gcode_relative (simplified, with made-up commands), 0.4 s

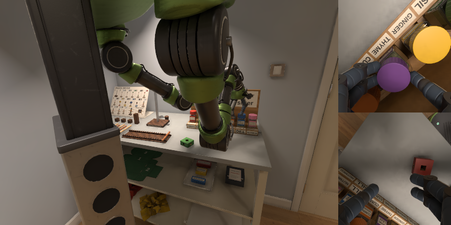R 609 -35 183, 0 0 -100, -97 23 0, 47, tips 0 -33 146, 12 31 147, -12 32 147. L 735 153 118, 0 0 -100, 36 93 0, 41, tips 0 29 146, 12 -29 147, -12 -29 147. Base. Camera -159 -452 478, 57 76 -31, 79 -61 -6

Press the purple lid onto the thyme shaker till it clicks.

T1 G91 G1 X0.0 Y0.0 Z0.0 A0.0 B0.0 C0.0 S47.1
T2 G91 G1 X-0.2 Y0.4 Z16.6 A-0.1 B-0.3 C0.0 S52.0
T2 M100 (thumb) 0.0 6.7 0.2
T2 M100 (index) 0.0 -5.4 0.2
T2 M100 (middle) 0.0 -6.6 0.1
